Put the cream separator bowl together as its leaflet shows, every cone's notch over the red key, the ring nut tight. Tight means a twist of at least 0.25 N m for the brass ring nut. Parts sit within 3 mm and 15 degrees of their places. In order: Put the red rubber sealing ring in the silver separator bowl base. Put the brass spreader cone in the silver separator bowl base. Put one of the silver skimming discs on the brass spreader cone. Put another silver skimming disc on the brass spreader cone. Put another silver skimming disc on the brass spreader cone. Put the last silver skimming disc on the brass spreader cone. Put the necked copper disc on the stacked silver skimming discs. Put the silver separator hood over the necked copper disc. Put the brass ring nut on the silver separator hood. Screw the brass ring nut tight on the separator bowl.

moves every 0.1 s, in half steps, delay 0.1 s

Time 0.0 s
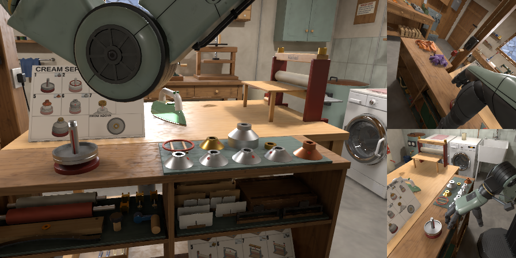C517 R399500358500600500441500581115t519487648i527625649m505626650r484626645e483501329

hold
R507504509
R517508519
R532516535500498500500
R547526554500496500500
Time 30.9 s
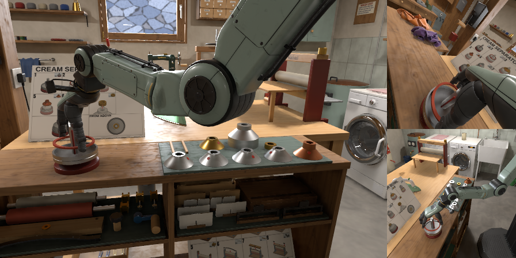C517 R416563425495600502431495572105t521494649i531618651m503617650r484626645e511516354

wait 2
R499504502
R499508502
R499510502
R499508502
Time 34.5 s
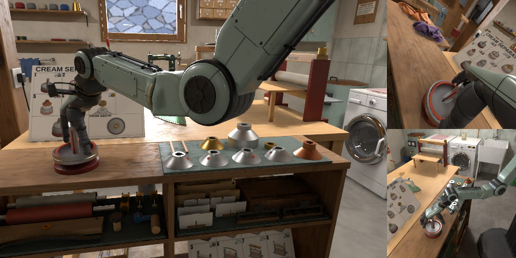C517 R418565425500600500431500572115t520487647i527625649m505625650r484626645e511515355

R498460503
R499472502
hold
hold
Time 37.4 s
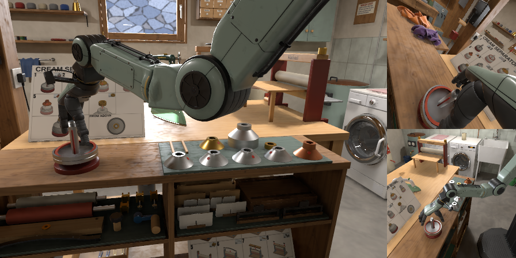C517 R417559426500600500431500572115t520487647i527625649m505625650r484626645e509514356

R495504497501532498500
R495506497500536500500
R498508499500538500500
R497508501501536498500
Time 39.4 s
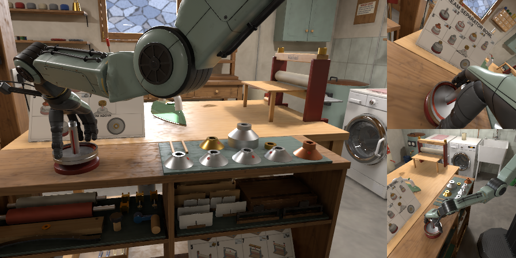C517 R415565423500600500505500600115t520487647i527625649m505626650r484626645e494504353

R501470510
R499462509
R500474504
hold
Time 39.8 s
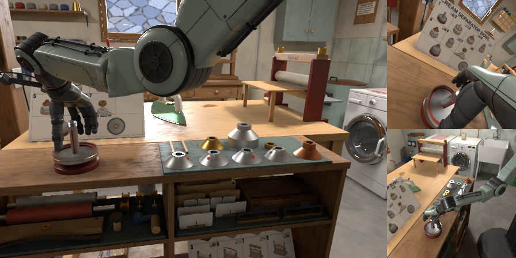C517 R415560425500600500505500600115t520487647i527625649m505626650r484626645e494504354

hold
R500500500
hold
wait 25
R500482500t500506501i500496501m500499500r500499500
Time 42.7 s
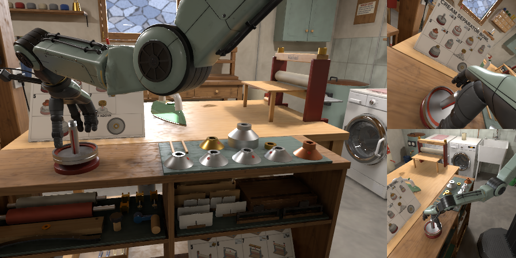C517 R415559425500600500505500600115t520487647i527625649m505626650r484626645e494504354

R502460501t500510501i500493501m500496500r500495500
R505436503t500511501i500491501m500492500r500492500
R515422506501498498500t500511500i500490500m500490500r500490500
R543434518501492498500t500510500i500490500m500490500r500490500
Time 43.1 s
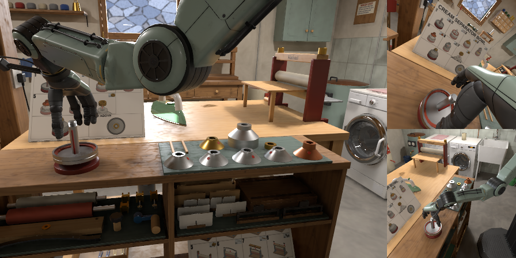C517 R415550425500600500505500600103t520497649i527617650m505621650r484621645e494504354

R572458528500486500500t500511500i500490500m500490500r500490500
R591486535498482499500t500508500i500490500m500490500r500490500
R598504539498478499500t500507500i500490500m500489500r500490500
R597514541500476500500t500505500i500497500m500489500r500495500
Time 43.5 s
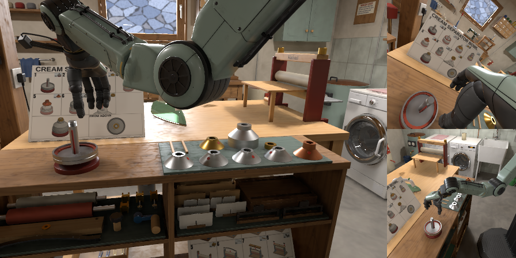C517 R429540430500600500496500600076t520510649i527604650m505608650r484607645e503510355

R595514540500476500500i500496500m500495500r500495500
R596512538500478500500t500499500i500499500m501500500r500495500
R596512538500478500500t500505500i500496500m501500500
R598512539500478500500t499500500i500499500m500498500r500499500
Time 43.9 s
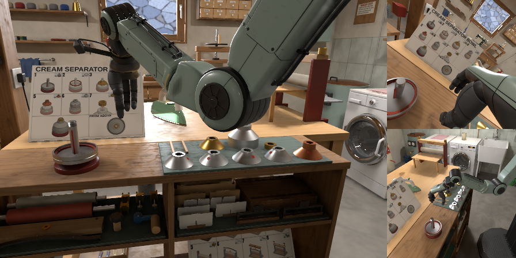C517 R453543440500600500475500597065t520514649i527598650m505599650r484598645e523521356

R598512539500478500500t500503500i500498500m500498500r500499500
R596512538501478498500t500499500i501500500m500498500
R593512539501478498500m500499500
R595512540498478499500i500501500
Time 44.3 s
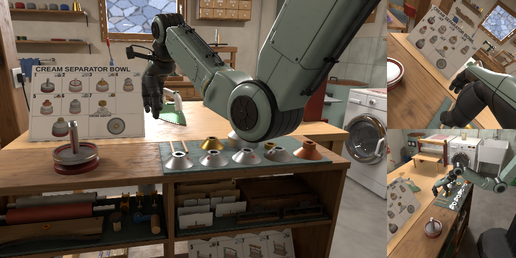C517 R475546448500600501458499591061t520516649i527596650m506597650r484597645e535524356

R596512538500478500500
R596510538500478500500
R596510538500478500500
R595514540500478500500
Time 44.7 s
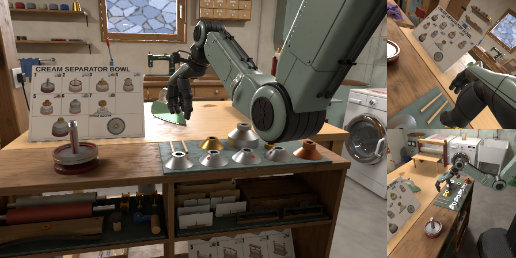C517 R496548457500600500443500582062t520516649i527597650m505597650r484597645e544524360

R593520539500478500500
R585536534500480500500
R568554526500486500500
R541558517501492498500
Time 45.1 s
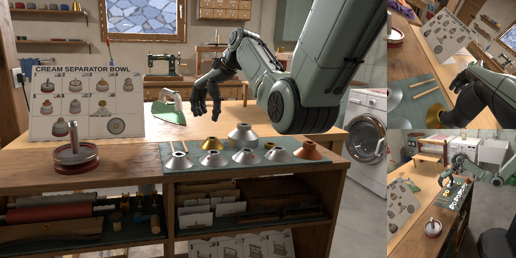C517 R514553464499600500431499573062t520516649i527597650m505597650r484597645e550523364

R517552507
R506532501
R500512500
R500502500500500500500
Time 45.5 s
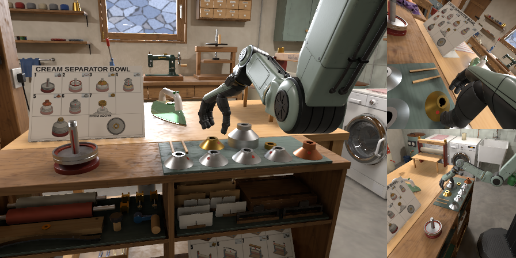C517 R520564466500600500429500570062t520516649i527597650m505597650r484597645e553523364

hold
R500500500
hold
hold
hold
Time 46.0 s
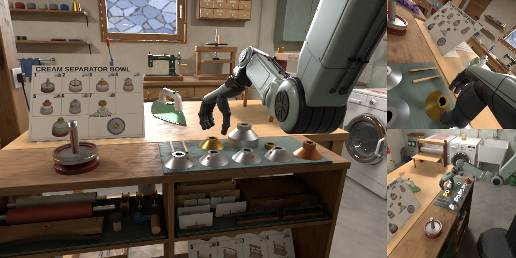C517 R520565466500600500429500570062t520516649i527597650m505597650r484597645e553523364

R498510499t500502500i500498500m500498500r500498500
R498522499t500505500i500495500m500495500r500495500
R498530499m500495500r500495500
R498530499t500501500i500499500m500499500
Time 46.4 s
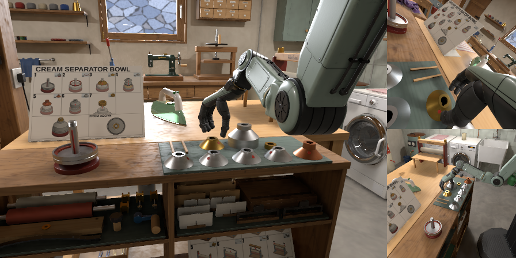C517 R520568466500600500429500570056t520518649i527593650m505593650r484594645e553523364

R500524500t500505500i500497500m500499500
R500516500t500501500i500498500m500499500
R500508500t500501500
hold
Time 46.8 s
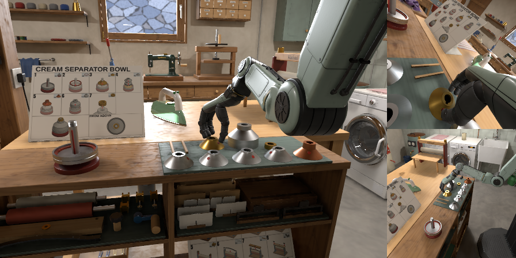C517 R520572466500600500429500570050t520522649i527591650m505592650r484592645e553523363

hold
hold
Rt507509501i501496501
Rt506511500i502492499
Rt505511500i502492499
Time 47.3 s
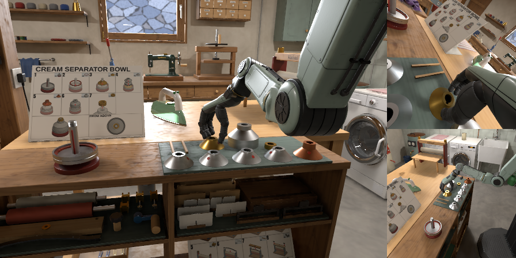C517 R520573466500600500429500570045t524526649i528588651m505591650r484592645e553524363

Rt502513499i501492499
Rt503514498i500492499
Rt503514498
Rt503514497
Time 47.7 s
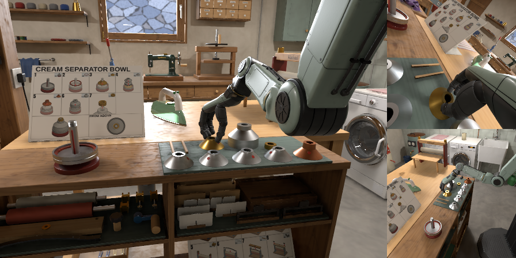C517 R520572466500600500429500570036t526533650i530585650m505591650r484592645e553524363

Rt503514497
Rt503514497
hold
hold
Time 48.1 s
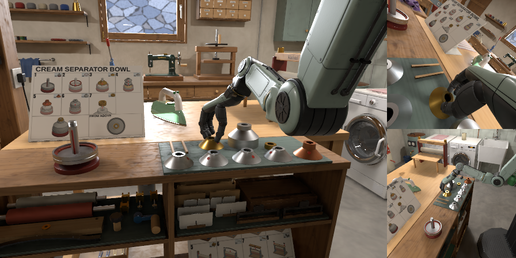C517 R520572466500600500429500570034t528535650i530586651m505591650r484592645e553524363

hold
R500502500
hold
R498500499
R498498499
R499494502
R499482502
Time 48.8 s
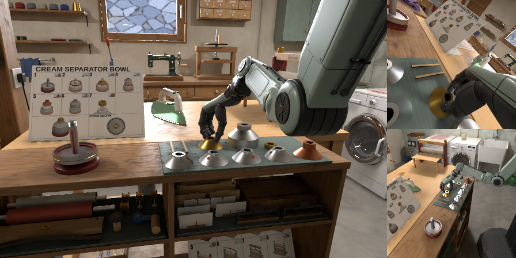C517 R520572466500600500429500570033t528536650i530587651m505591650r484592645e553524363

R500466500
R500444500
R498426499500502500500
R489410496498508499500
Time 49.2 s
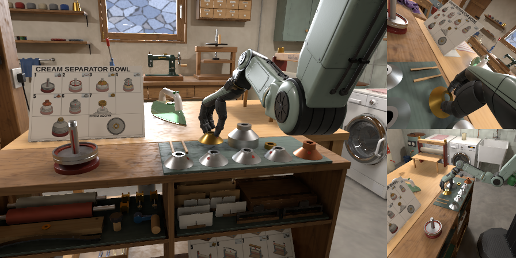C517 R520565466500600501429500570033t528537650i530587651m505591650r484592645e553523364

R474404489498512499500
R449418479500516500500
R425438470500520500500
R409462462498520499500
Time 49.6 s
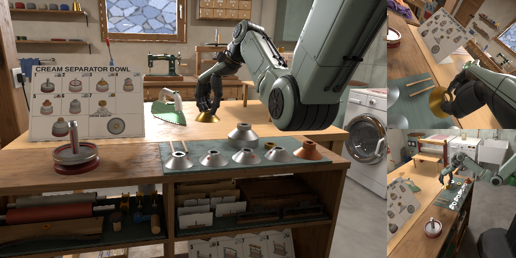C517 R514545464500600501435499576033t528537649i530587651m505591650r484592645e550522365

R402482458498518499500
R398490456500520500500
R400490457499520502500
R400490457499518502500
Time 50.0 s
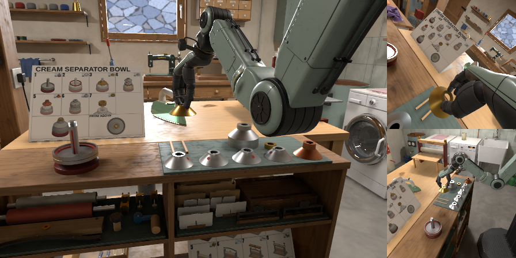C517 R489540454501600500450500587033t529537649i530587651m505591650r484592645e538523360

R399490459500518500500
R399490459500518500500
R400492457500518500500
R401492455500518500500
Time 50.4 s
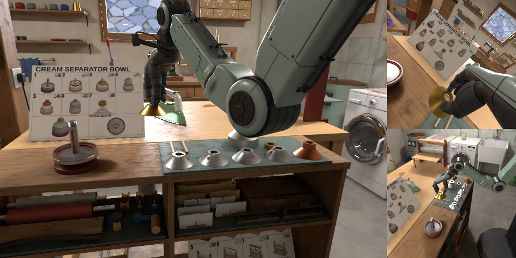C517 R470538446500600500461500592033t529537649i530587651m505591650r484592645e529522358

R400490457502520501500
R400492457502520501500
R400494457499518502500
R400496457499518502500
